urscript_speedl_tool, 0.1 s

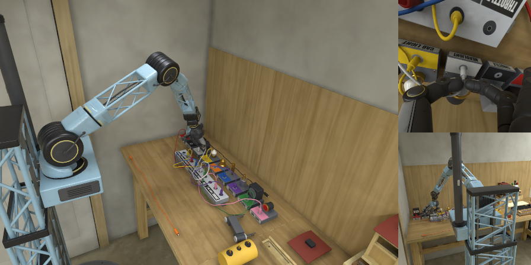R 38 902 1497, 20 94 27, -69 -6 73, 2, tips 0 -15 157, 30 120 161, 0 10 159, -30 120 161. Base. Camera 973, 2 47 88, 100 -5 0

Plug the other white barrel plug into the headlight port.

speedl(in_tool([-0.003, -0.006, -0.006, 0.00, 0.00, 0.00]), a=5)
rq_move(224)
set_thumb([0.000, -0.018, -0.013])
set_index([0.000, 0.000, 0.000])
set_middle([0.000, 0.000, 0.000])
set_ring([0.000, 0.000, 0.000])
set_base([0.000, 0.000, 0.00])
